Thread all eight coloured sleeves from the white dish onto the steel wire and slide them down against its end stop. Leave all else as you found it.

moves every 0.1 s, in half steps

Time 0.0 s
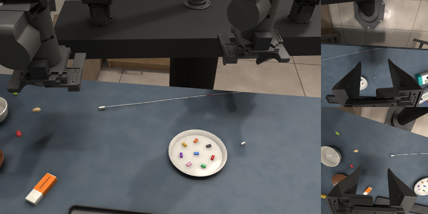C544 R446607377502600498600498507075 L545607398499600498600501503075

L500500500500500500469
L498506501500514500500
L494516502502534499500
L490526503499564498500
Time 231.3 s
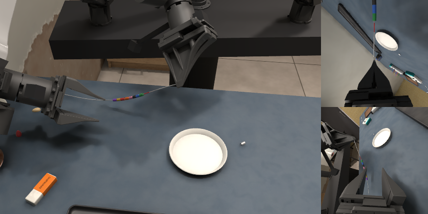C544 R468610363587548510472566430042 L508599369524548415555565552000

L501430507489498499500
L499424506487498500500
hold
hold
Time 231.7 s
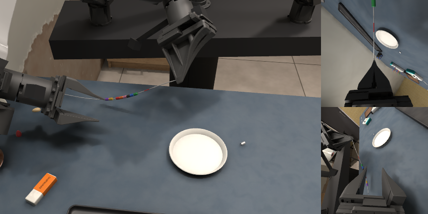C544 R468610363587548510472566430042 L508597370525546415557565551000

L500436500
hold
hold
hold
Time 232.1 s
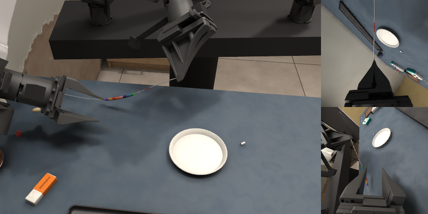C544 R468610363587548510472566430042 L508596370525545414557565551000

hold
hold
hold
hold
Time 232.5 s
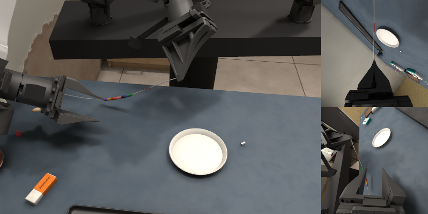C544 R468610363587548510472566430042 L508596370525545415557565551000

hold
hold
hold
hold
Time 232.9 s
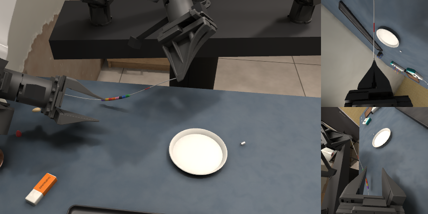C544 R468610363587548510472566430042 L508596370525545414557565551000

hold
hold
hold
hold
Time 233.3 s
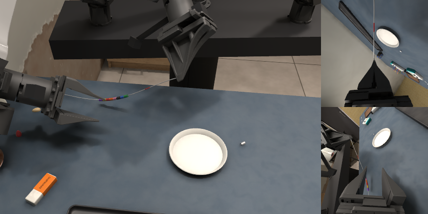C544 R468610363587548510472566430042 L508596370525545414557565551000

hold
hold
hold
hold
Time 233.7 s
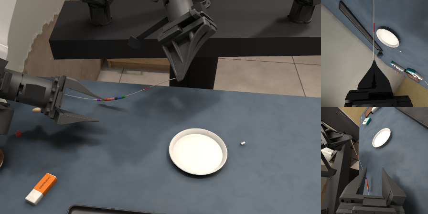C544 R468610363587548510472566430042 L508596370525545414557565551000

hold
hold
hold
hold
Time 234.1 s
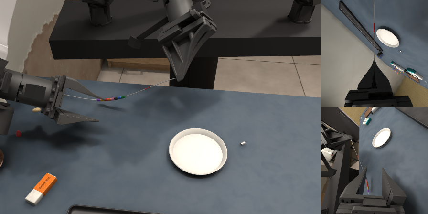C544 R468610363587548510472566430042 L508596370525545414557565551000

hold
hold
hold
hold
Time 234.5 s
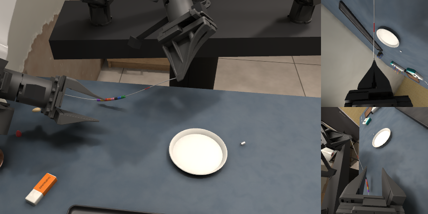C544 R468610363587548510472566430042 L508596370525545414557565551000

hold
hold
hold
hold
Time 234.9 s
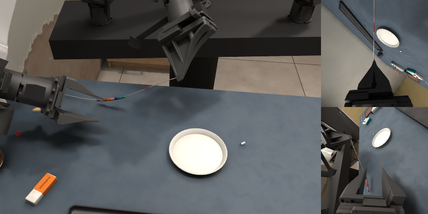C544 R468610363587548510472566430042 L508596370525545414557565551000

hold
hold
hold
hold
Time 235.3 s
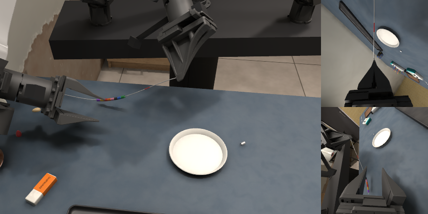C544 R468610363587548510472566430042 L508596370525545414557565551000

hold
hold
hold
hold
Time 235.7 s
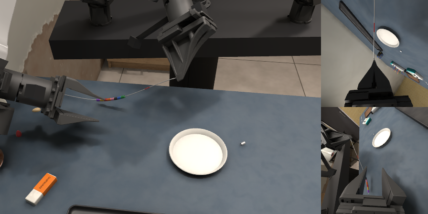C544 R468610363587548510472566430042 L508596370525545414557565551000

hold
hold
hold
hold
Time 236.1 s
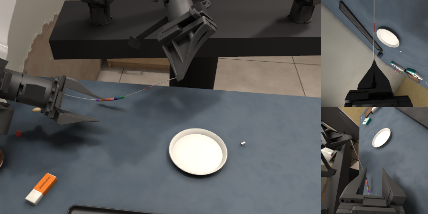C544 R468610363587548510472566430042 L508596370525545414557565551000

hold
hold
hold
hold
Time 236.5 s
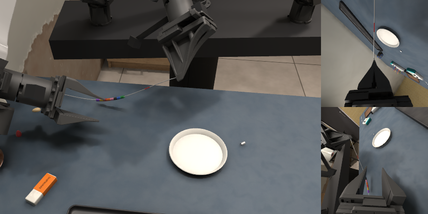C544 R468610363587548510472566430042 L508596370525545414557565551000

hold
hold
L500448500
L500442503491500502500
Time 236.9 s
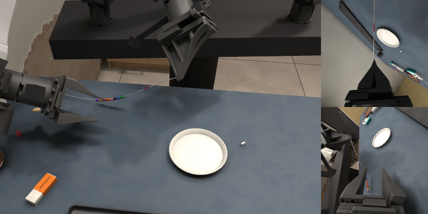C544 R468610363587548510472566430042 L508596370525545414557565551000

L498436504
L498430507488500502500
L498422507488500502500
L496418508487500500500
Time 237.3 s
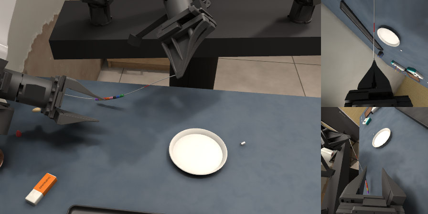C544 R468610363587548510472566430042 L508595371525544414557565550000

L499418508
L501420507489500499500
L503422510489500496500
L505424509489500496500
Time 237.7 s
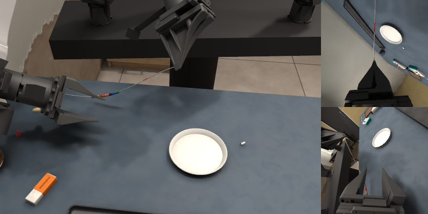C544 R468610363587548510472566430042 L507590372525542413558565548000

L505426509489500496500
L503430507
hold
hold
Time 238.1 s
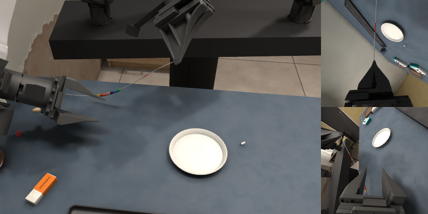C544 R468610363587548510472566430042 L507587373526540412559565547000

hold
L505448503
hold
hold
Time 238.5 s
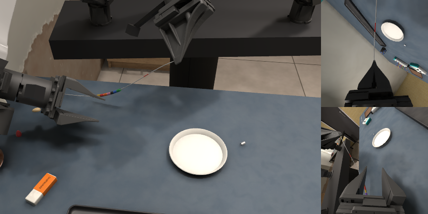C544 R467610363587548510472566430042 L507587373526540412559565547000

hold
hold
hold
hold
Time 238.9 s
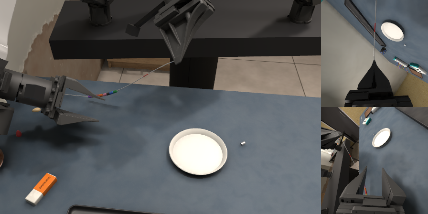C544 R467610363587548510472566430042 L507587373526540412559565547000

hold
hold
hold
hold
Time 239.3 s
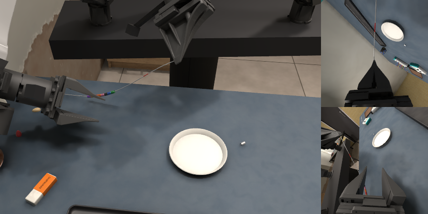C544 R467610363587548510472566430042 L507587373526540412559565547000

hold
hold
hold
hold
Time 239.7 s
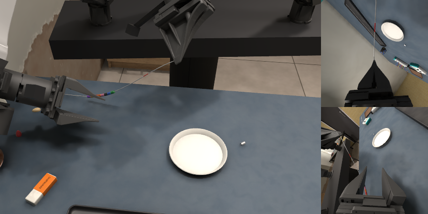C544 R467610363587548510472566430042 L507587373526540412559565547000

hold
hold
hold
hold
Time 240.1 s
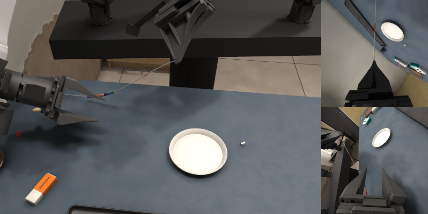C544 R467610363587548510472566430042 L507587373526540412559565547000

hold
hold
hold
L510476500499500511500
